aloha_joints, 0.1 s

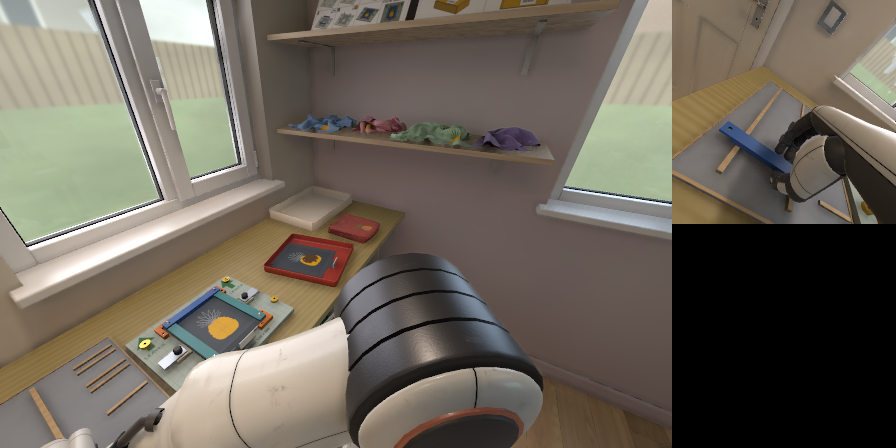R joints -53 -10 139 -75 30 88, 405 334 834, 13 8 -99, 95 27 14, 31, tips 21 40 176, 34 93 178, 9 93 177, -14 58 94, -30 56 84. Torso joints 359. Base. Camera 7 96 1452, 64 -59 -49, -68 -73 0
[-0.928, -0.167, 2.433, -1.317, 0.522, 1.529, 0.23, 0.021, 0.040, 0.176, 0.034, 0.093, 0.178, 0.009, 0.093, 0.177, -0.014, 0.058, 0.094, -0.030, 0.056, 0.084, 0.359, 0.000, 0.000, 0.000]

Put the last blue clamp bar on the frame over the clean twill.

[-0.928, -0.167, 2.433, -1.317, 0.522, 1.530, 0.19, 0.021, 0.044, 0.176, 0.034, 0.089, 0.178, 0.009, 0.089, 0.177, -0.014, 0.058, 0.094, -0.030, 0.056, 0.084, 0.359, 0.000, 0.000, 0.000]
